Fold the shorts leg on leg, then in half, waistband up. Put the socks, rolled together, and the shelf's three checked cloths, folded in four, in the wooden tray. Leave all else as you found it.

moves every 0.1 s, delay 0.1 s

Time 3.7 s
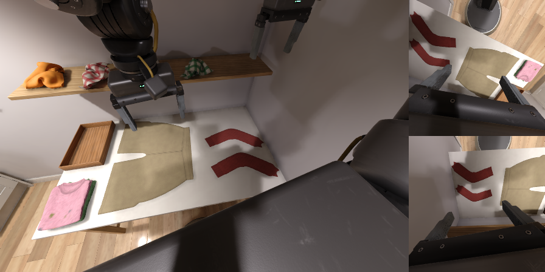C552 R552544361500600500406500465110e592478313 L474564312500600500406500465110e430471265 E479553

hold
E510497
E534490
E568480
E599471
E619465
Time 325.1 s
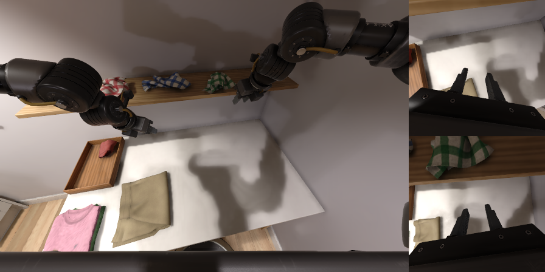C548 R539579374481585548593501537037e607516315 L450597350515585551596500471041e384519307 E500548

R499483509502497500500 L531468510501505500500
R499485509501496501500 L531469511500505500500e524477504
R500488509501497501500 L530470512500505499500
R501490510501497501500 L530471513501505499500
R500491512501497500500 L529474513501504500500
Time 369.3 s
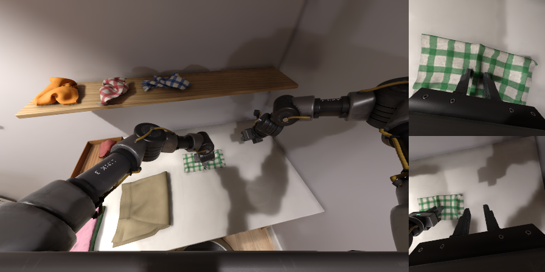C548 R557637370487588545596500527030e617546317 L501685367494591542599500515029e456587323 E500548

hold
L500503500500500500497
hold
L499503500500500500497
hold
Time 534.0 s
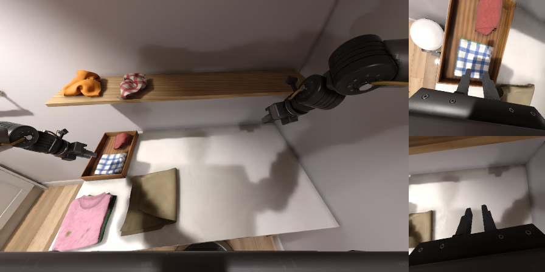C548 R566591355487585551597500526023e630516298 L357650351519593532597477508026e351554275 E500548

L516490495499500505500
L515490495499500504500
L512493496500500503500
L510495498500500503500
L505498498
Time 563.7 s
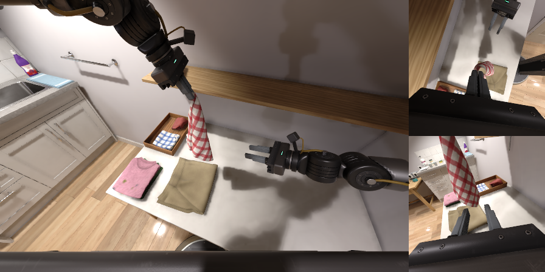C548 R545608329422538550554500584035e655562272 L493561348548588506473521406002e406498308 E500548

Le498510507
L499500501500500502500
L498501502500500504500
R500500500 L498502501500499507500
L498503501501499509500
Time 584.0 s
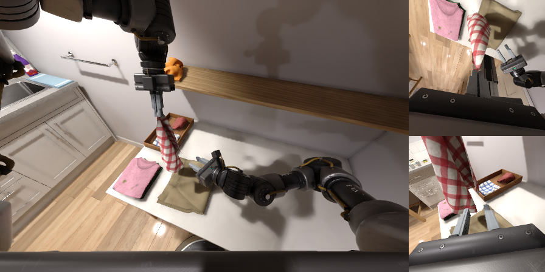C548 R491628329433540562568500574032e603607305 L464575342497591459599496485002e438495312 E500548

hold
hold
hold
hold
hold
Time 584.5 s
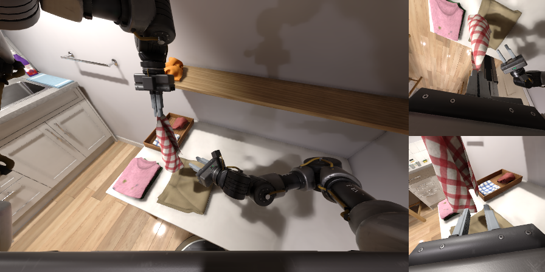C548 R491628329433540562568500574032e603607305 L464575342497591459599496485002e438495312 E500548

hold
hold
hold
hold
hold
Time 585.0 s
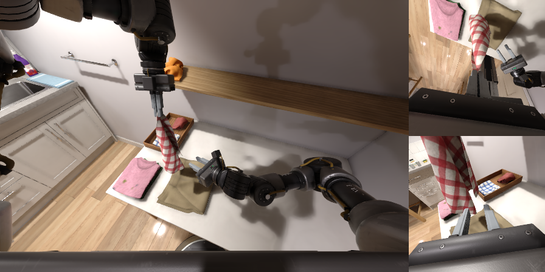C548 R491628329433540562568500574032e603607305 L464575342497591459599496485002e438495312 E500548

hold
hold
hold
hold
hold
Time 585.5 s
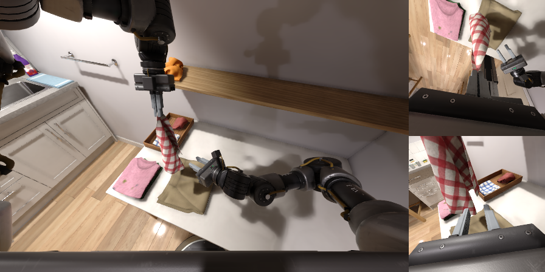C548 R491628329433540562568500574032e603607305 L464575342497591459599496485002e438495312 E500548

hold
hold
hold
hold
hold
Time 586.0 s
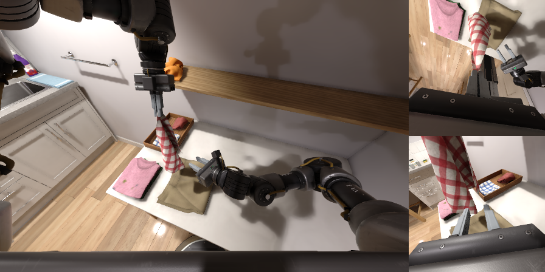C548 R491628329433540562568500574032e603607305 L464575342497591459599496485002e438495312 E500548

hold
hold
hold
hold
hold
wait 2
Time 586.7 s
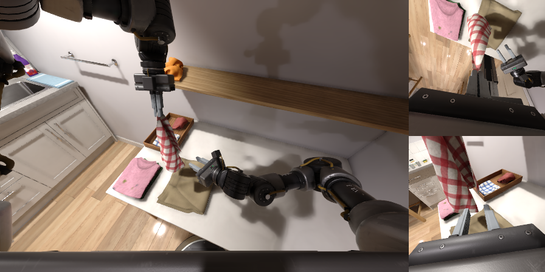C548 R491628329433540562568500574032e603607305 L464575342497591459599496485002e438495312 E500548

hold
hold
hold
hold
hold
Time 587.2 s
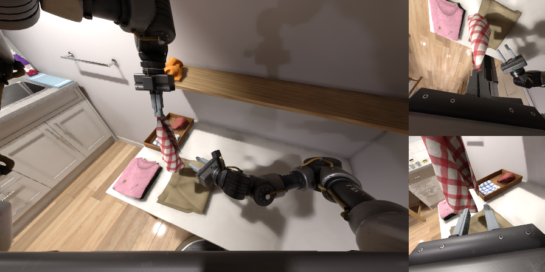C548 R491628329433540562568500574032e603607305 L464575342497591459599496485002e438495312 E500548

hold
hold
hold
hold
hold
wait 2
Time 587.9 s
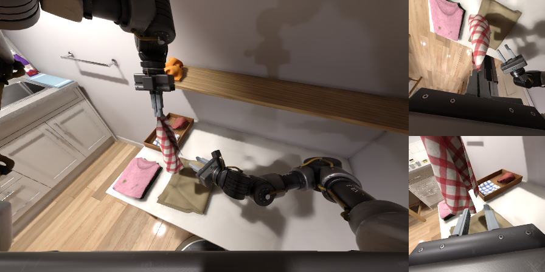C548 R491628329433540562568500574032e603607305 L464575342497591459599496485002e438495312 E500548

hold
hold
hold
hold
hold
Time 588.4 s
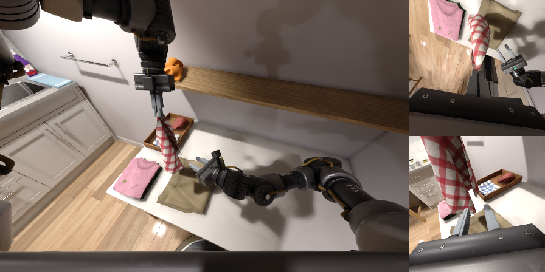C548 R491628329433540562568500574032e603607305 L464575342497591459599496485002e438495312 E500548

hold
hold
hold
hold
hold
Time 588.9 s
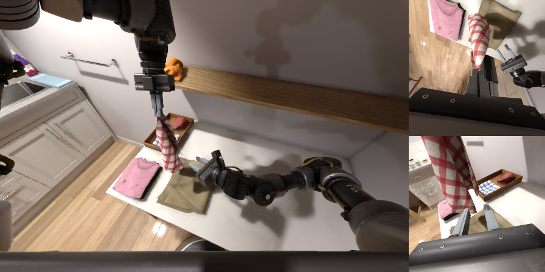C548 R491628329433540562568500574032e603607305 L464575342497591459599496485002e438495312 E500548

hold
hold
hold
hold
hold
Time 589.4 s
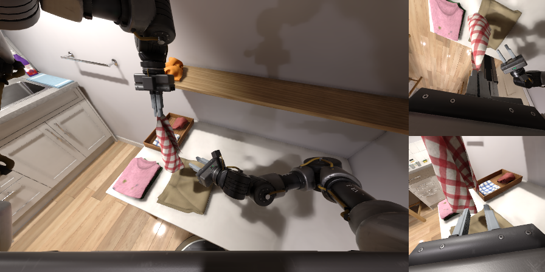C548 R491628329433540562568500574032e603607305 L464575342497591459599496485002e438495312 E500548

hold
R497500502501501500500
R494501505503501500500
R492503509505502501500
R490503511506503501500
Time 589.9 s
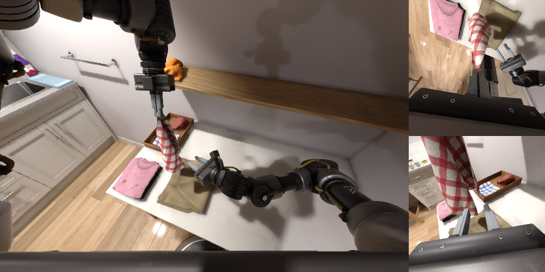C548 R489629331433538564568498573032e601609304 L464575342497591459599496485002e438495312 E500548

R489503511506503501500
R489503511506503501500
R489503512506503501500
R489503512506503501500
R490503512506502501500
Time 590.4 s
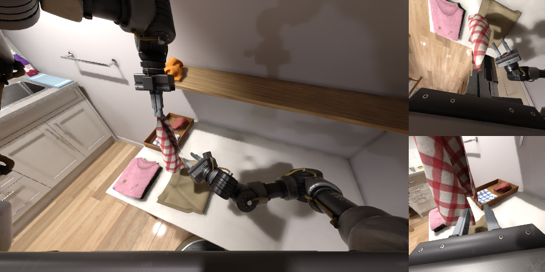C548 R483631338437529572573491568032e591619299 L464575342497591459599496485002e438495312 E500548

R490503511506502501500
R490503511
R490504511
R490503512
R489504512
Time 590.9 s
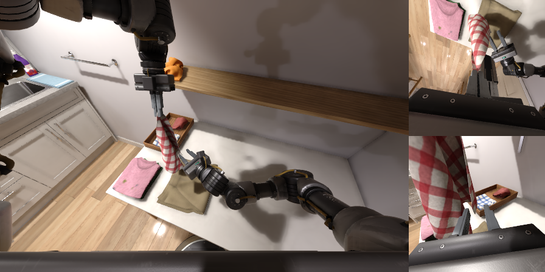C548 R477633344438525574574488566032e585620300 L464575342497591459599496485002e438495312 E500548

R490504512
R491503511
R492502509
R495502506
R498501503e498497504
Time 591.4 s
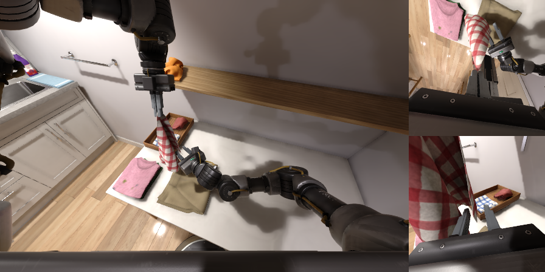C548 R473634349438525574574488566032e582619303 L464575342497591459599496485002e438495312 E500548

Re499497503
hold
hold
hold
hold
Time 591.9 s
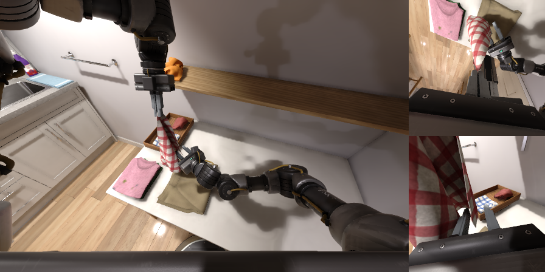C548 R472634350438525574574488566032e581618304 L464575342497591459599496485002e438495312 E500548

hold
hold
hold
hold
hold
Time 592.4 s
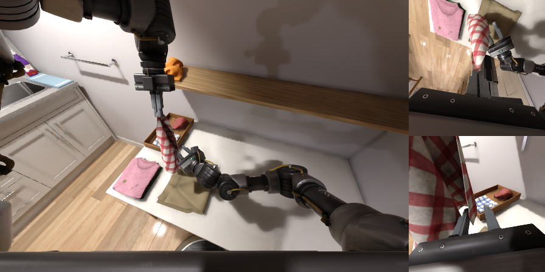C548 R472634350438525574574488566032e581618304 L464575342497591459599496485002e438495312 E500548

hold
hold
hold
hold
hold
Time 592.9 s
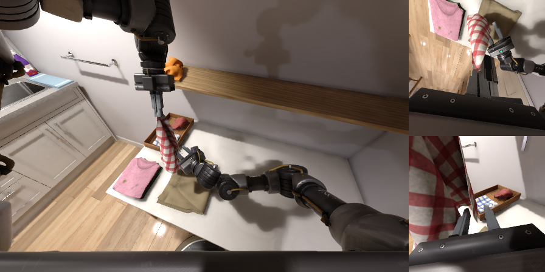C548 R472634350438525574574488566032e581618304 L464575342497591459599496485002e438495312 E500548

hold
hold
hold
hold
hold
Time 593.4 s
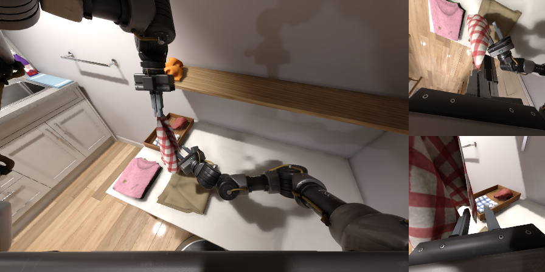C548 R472634350438525574574488566032e581618304 L464575342497591459599496485002e438495312 E500548

hold
hold
hold
hold
hold
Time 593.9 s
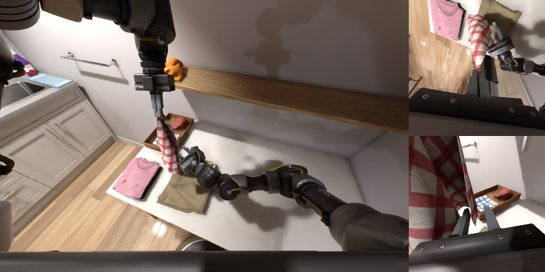C548 R472634350438525574574488566032e581618304 L464575342497591459599496485002e438495312 E500548

hold
hold
hold
hold
hold
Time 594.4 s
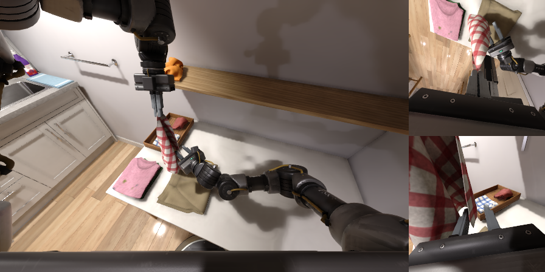C548 R472634350438525574574488566032e581618304 L464575342497591459599496485002e438495312 E500548

hold
hold
R501500499500500500494
R503501496
R506502494
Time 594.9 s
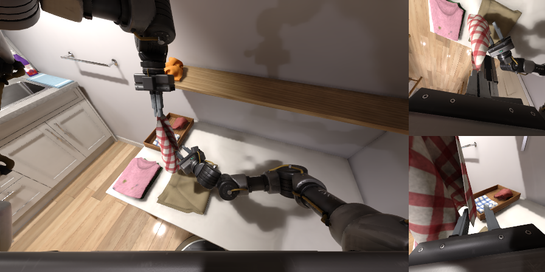C548 R473634350438525574574488566029e581618303 L464575342497591459599496485002e438495312 E500548

R505501496
hold
hold
R499500500500500500496
hold
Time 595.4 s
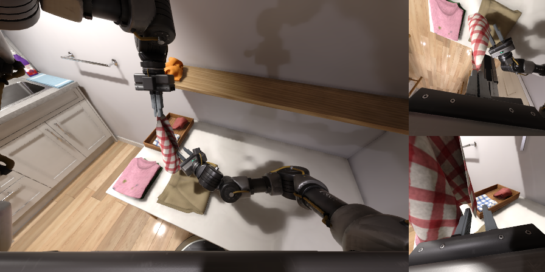C548 R474635348438525574574488566022e583619303 L464576342497591459599496485002e438495312 E500548

R500500499500500500494
hold
R500500500500500500494
R500500500
R500500500500500500497
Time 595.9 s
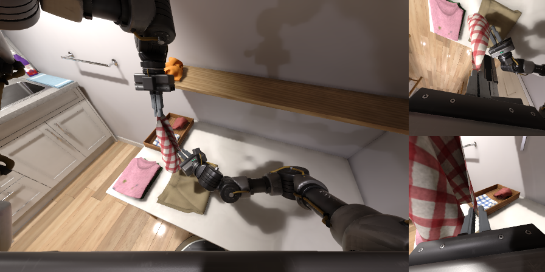C548 R474635348438525574574488566009e583619302 L464575342497591459599496485002e438495312 E500548

hold
R500500500500500500497
hold
hold
R502499499500499500504 L501500500501502500500e501496497
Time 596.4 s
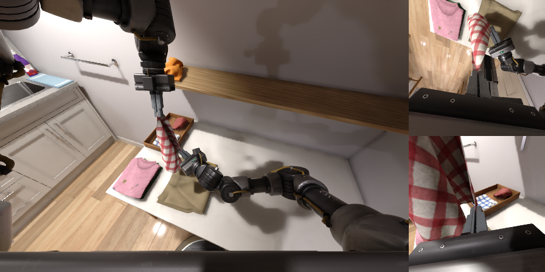C548 R474635348438525574574488566002e583619302 L464575342497591459599496485002e438495312 E500548

R504498499499499499500 L501500500502505499500
R507497498497498499500 L501500499504509499500
R508497498496497499500 L501501499505511499500
R509497498496496498500 L502501499505511499500
R509497497496496498500 L502501499505511499500
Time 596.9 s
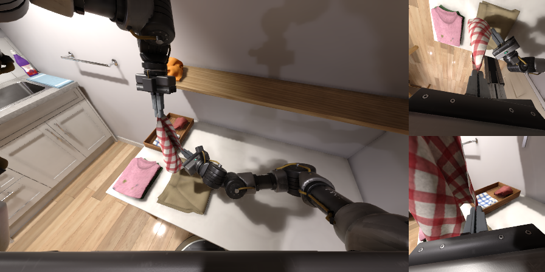C548 R478634347435530570571490570002e589615305 L464576342493594466595496469002e437492310 E500548

R510496498496496498500 L502501499505512499500
R511496497495496498500 L503502499505512499500
R511495497495496499500 L503502499505511499500
R512495497496497499500 L503502499505511499500
R512495497496497498500 L503503499505512499500
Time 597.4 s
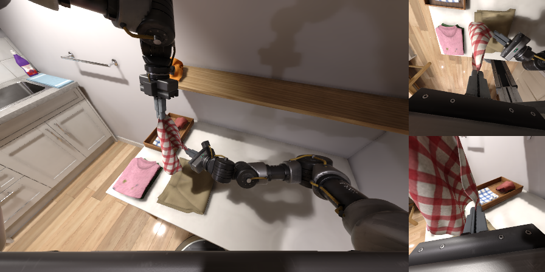C548 R484632346432537563566494575002e598606308 L466577341488597477586499449002e435489308 E500548

R512495497496496498500 L503503498505512499500
R513495498496496498500 L503503498505512499500
R513494497496496498500 L504503499505511499500
R513494497496497498500 L504503499505511499500
R513494497495497498500 L504503498505512498500
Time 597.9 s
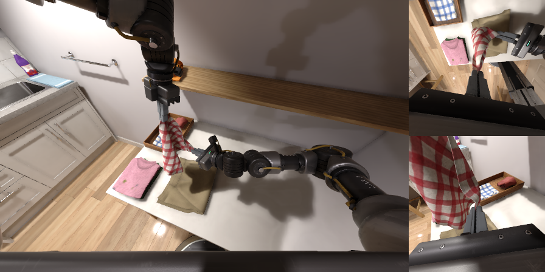C548 R490629345430543557561497579002e605598310 L467579341486598488574502433002e434487306 E500548

R513494497496495496500 L504503498505511498500
R514494496497494494500 L505503498505510497500
R516494496498493492500 L506504498505509496500
R518494496498492490500 L507505497505509495500
R518493495498492489500 L506505497506509495500
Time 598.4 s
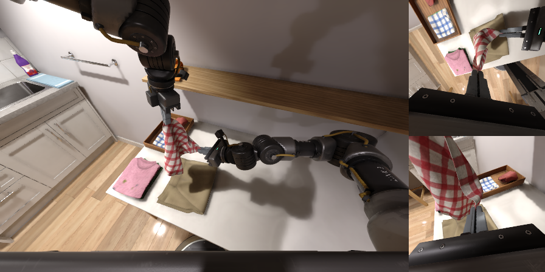C548 R498626343429553547553496585002e612584314 L470581340490600500560506420002e430486304 E500548

R519493496498493489500 L506506497506509495500
R520492495498493489500 L507506496505508495500
R521492495498492489500e506463504 L508507496505508495500
R522492496498492489500e506464502 L508507496505509495500e493500498
R522491496498492489500e505467501 L509507496505509495500e494501499
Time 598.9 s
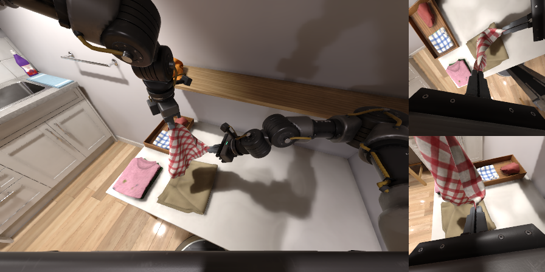C548 R511621340437569535538489592002e617562317 L475585338501599512546510412002e423487304 E500548

R521490495498492489500e504471500 L509506496505509495500
R520491496499492489500e503473500 L508507497505509495500
R519491497499493490500e500472500 L508507497506509495500
R518491497498493490500e500473499 L508508497506508495500
R518491497499493489500 L508508497504507496500
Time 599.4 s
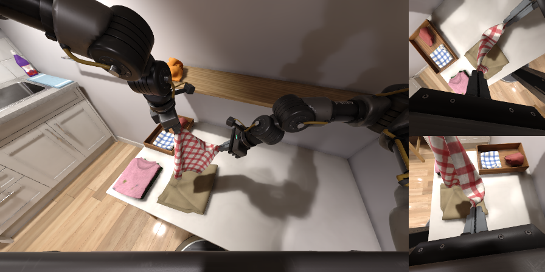C548 R521617338446580526525486596002e619549316 L479588336511597520534515407002e420488305 E500548

R518490498500494488500 L509507498504507496500
R517491498501496488500 L509507498504507496500
R516491499502497488500 L508507498503506496500
R515490500502496487500 L508508498502505495500
R516490499502496487500 L508508498503506495500
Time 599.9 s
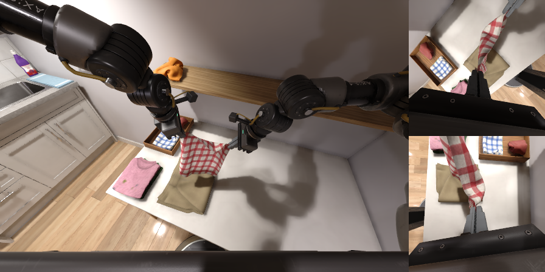C548 R531611337464591523511480597002e615534317 L484593335523594524523519405002e417493308 E500548

R516490500502497487500 L508508498503506496500
R515490500502497488500 L509508498503506496500
R515490500502497488500 L510508498503506496500
R515490500502496488500 L510509498503506496500
R514489500501497487500 L509509498502506496500
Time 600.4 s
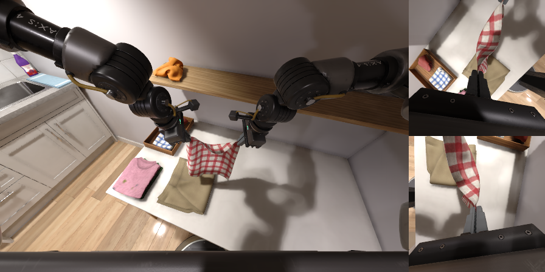C548 R539606337482595524501475597002e610525317 L488597334531591526514523404002e415498311 E500548

R513489500502497488500e482472497 L508509498502505496500
R510491501502498490500e484473496 L506507499502504497500
R507493500501498493500e488481496 L505504499502503498500
R504496500e494489497 L503502500501502499500
Re498497499 L502501500
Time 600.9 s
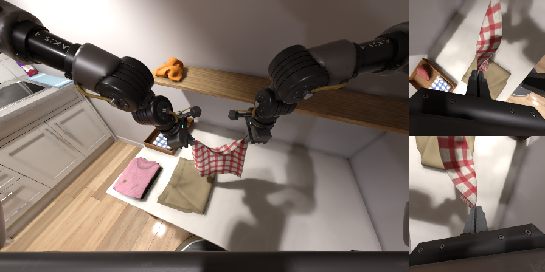C548 R544601338498596526492474596002e602512315 L492601334539588527508526404002e415503315 E500548

R501500500500500500500
hold
hold
hold
hold
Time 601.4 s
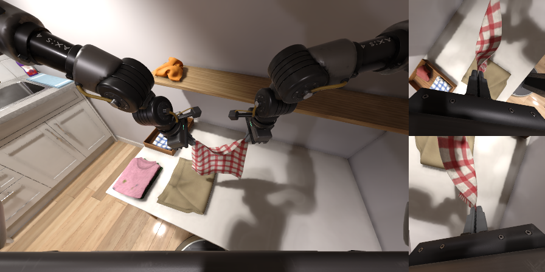C548 R544601338498596526492474596002e602512315 L492601333539588527508526404002e414504315 E500548

hold
hold
hold
hold
hold
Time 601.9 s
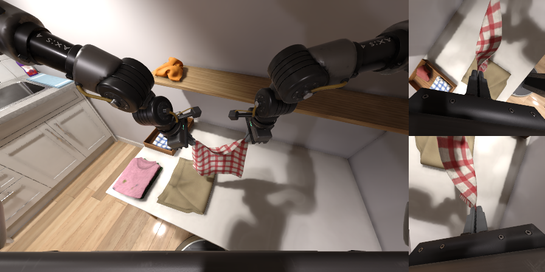C548 R544601338498596526492474596002e602512315 L492601333539588527508526404002e414504315 E500548

hold
hold
hold
hold
hold
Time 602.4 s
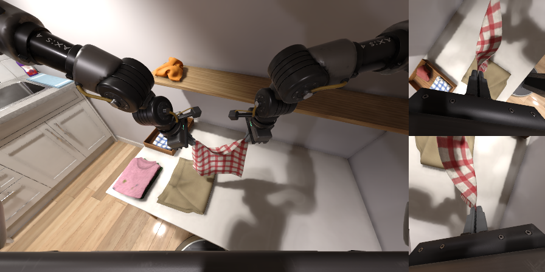C548 R544601338498596526493474596002e602512315 L492601333539588527508526404002e414504315 E500548

hold
hold
hold
hold
hold
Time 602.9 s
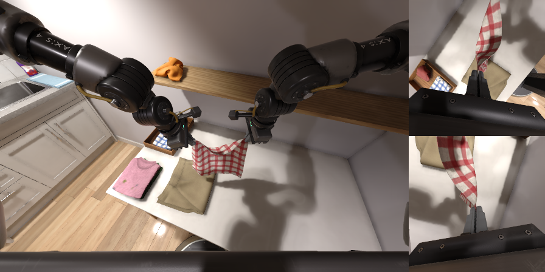C548 R544601338498596526493474596002e602512315 L492601334539588527508526404002e414504315 E500548

hold
hold
hold
hold
B500500499
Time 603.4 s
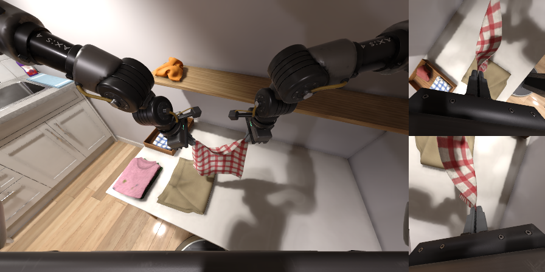C548 R544601338498596526493474596002e602512315 L492601334539588527508526404002e414504315 E500548

B500500491
B500500476
B500500460
R503500499 B500500447
R504501499 L504499500 B500500438
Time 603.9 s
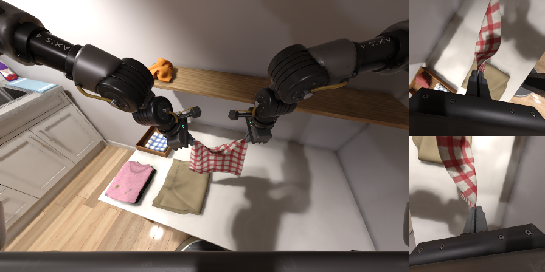C548 R545601337498596526492474596002e602512315 L492601333539588527508525404002e415504315 E500548

B500500430
L501500499 B500500429
B500500431
B500500436
B500500447
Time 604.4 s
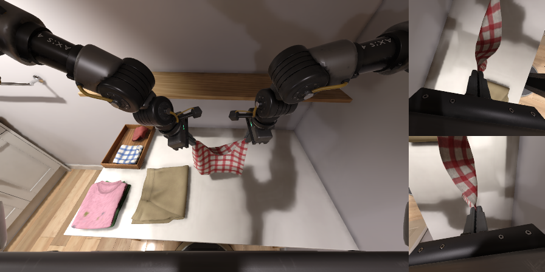C548 R545601337498596526492474596002e602512315 L493601333538588527508526404002e415504315 E500548

B500500458
R499499500 B500500474
R498499500 L497499500 B500500488
R497499500
L497500500
